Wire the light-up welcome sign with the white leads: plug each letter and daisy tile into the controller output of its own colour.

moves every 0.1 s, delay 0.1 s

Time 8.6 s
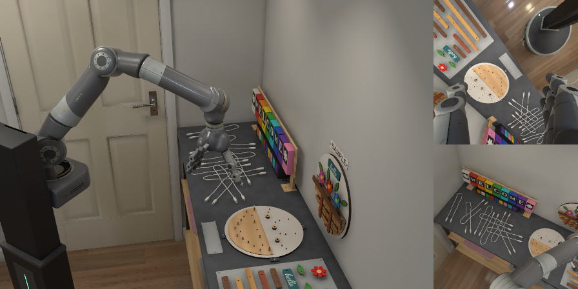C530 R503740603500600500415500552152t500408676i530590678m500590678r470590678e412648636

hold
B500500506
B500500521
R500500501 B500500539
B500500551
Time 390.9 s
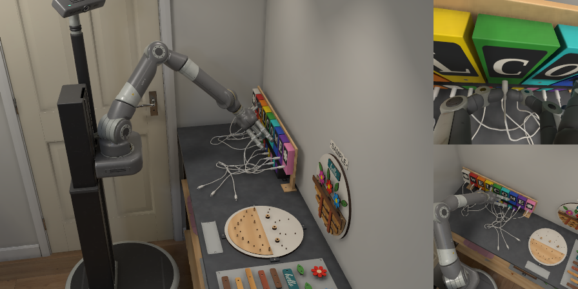C530 R563796770567575502513492401004t500484658i530627655m500511659r470624657e437687766

R501500499t500498500m500501500
R501499499t500497500m500503500
R494495498t500496500m500504500
R485488497499500502500t500493500m500509500
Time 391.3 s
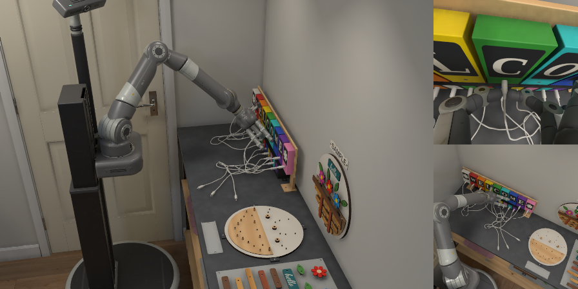C530 R563796770567574502512491401009t500481658i530627655m500513660r470625657e435686765

R477483496499499505500t500495500i500499501
R472481496499498508500t500498500i500498502
R469482491498495510500
R467483488497491511500
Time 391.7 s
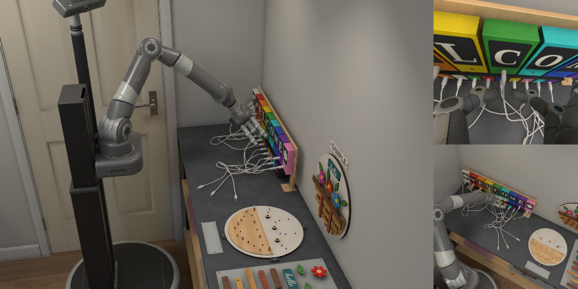C530 R554789768562579502514491401021t500476658i530626655m500521660r470625657e427682766

R468487484497485510500
R471491480498479509500
R474494476498474506500
R475496474498471504500
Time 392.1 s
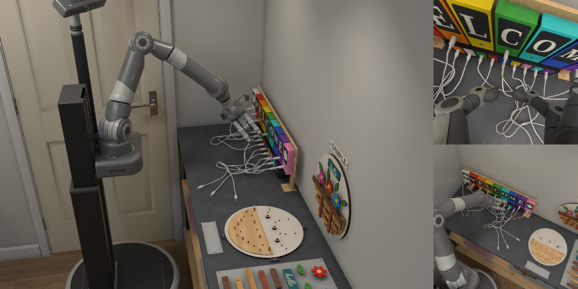C530 R540784762549586511537491408022t500476658i530625657m500521660r470625657e423670751

R475496475499470503500
R476496475499470503500e501490463
R477498475499469503500
R478499477499469502500
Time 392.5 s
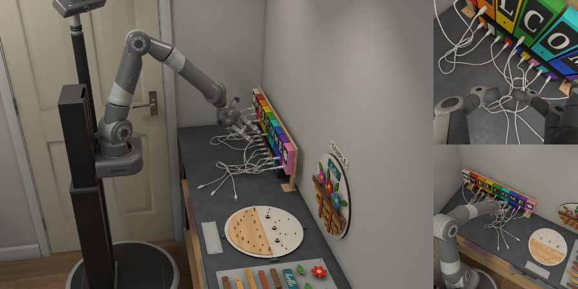C530 R527782750535589530578490438022t500476658i530625657m500521660r470625657e424661727

R481501478499470501500
R484503479500470501500
R488505481501469501500
R491507483502469501500
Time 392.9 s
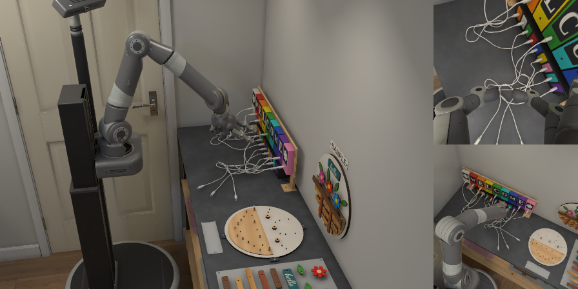C530 R519782742520590540596490474022t500476658i530625657m500521660r470625657e426661721

R492508484502469501500
R492508485503469501500
R492508486503470501500
R493508486502470501500
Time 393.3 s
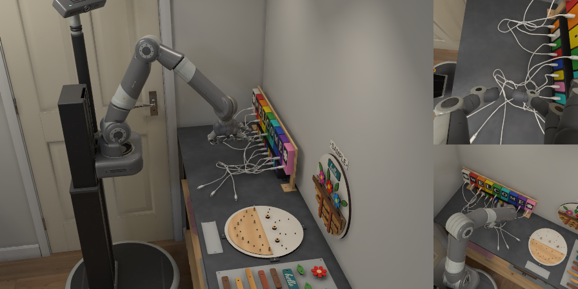C530 R514786734496588547596490527022t500476658i530625657m500521660r470625657e440667717

R493508486502470502500e527516497
R492508486502470502500e526516498
R492508486502469502500
R492508487502469502500
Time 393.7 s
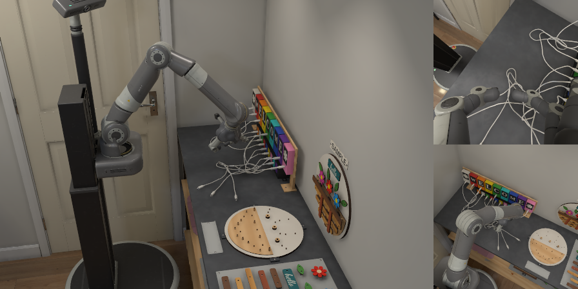C530 R510789728475586544577490563022t500476658i530625657m500521660r470625657e449672716

R492508487501470502500
R492508488501470503500
R491508488501470503500
R491508487500469503500
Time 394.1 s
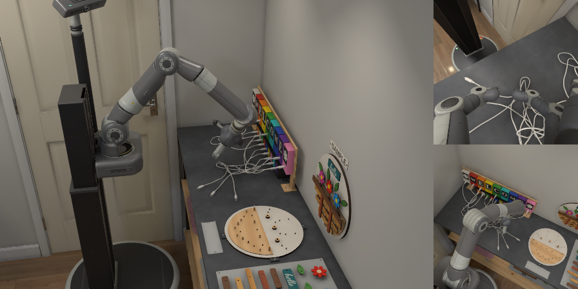C530 R506792722455584529540490591022t500476658i530625657m500521660r470625657e457678714

R491508487500469502500
R491508489500470502500e505507510
R490507488499470503500e503505512
R490507488499470503500e501502511
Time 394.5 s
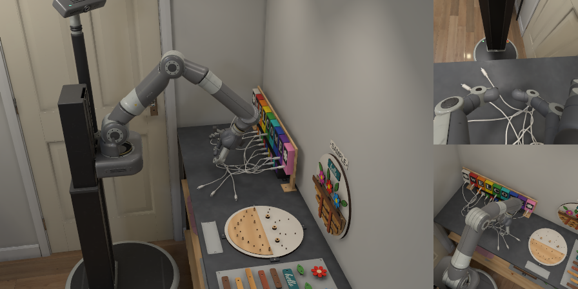C530 R502796716444583506494489599022t500476658i530625657m500521660r470625657e460682716

R490509488499471502500
R491512489499474502500
R491517491499480502500
R491523492499486501500
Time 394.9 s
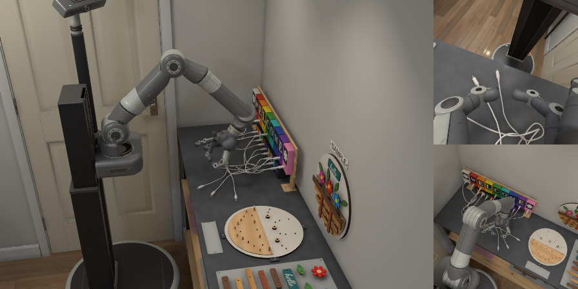C530 R498800710444580480453489587022t500476658i530625657m500521660r470625657e460682721

R491529492499492500500
R492531493
R495520496500499500500
hold
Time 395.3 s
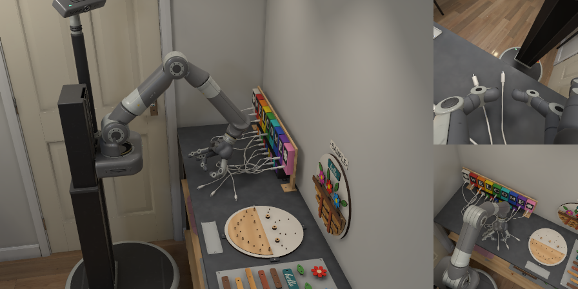C530 R494812706446579471441490580022t500476658i530625657m500521660r470625657e463685722

hold
hold
R494509496
R488517491
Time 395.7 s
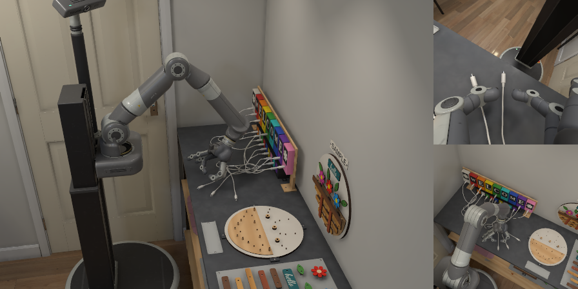C530 R493813706447579471440489580022t500476658i530625657m500521660r470625657e464686722

R488519490500499500500
R491517493
R494515496
R497513498
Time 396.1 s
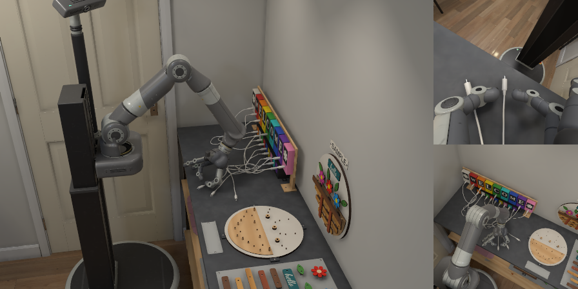C530 R488821702447579470440489579022t500476658i530625657m500521660r470625657e466688721

R498508499
hold
hold
Rt500506500m500495500
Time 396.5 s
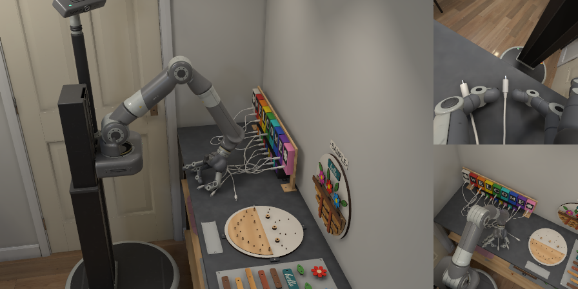C530 R488825702447579470440490579021t500477657i530625657m500521660r470625657e467689721

hold
hold
Rt500503500m500495500
Rt500502501
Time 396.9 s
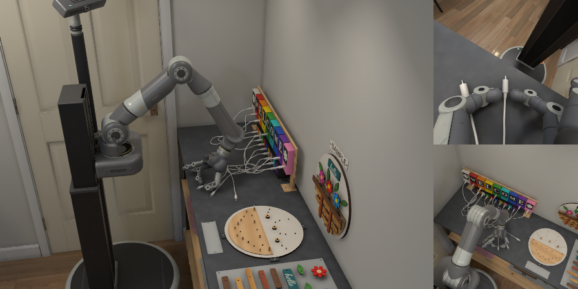C530 R488825702447579470440490579012t500482657i530625657m500517660r470625657e467689721

Rt500502501m500495501
Rt500503500m500495500
Rt500504500m500495500
Rt500499500m500499499
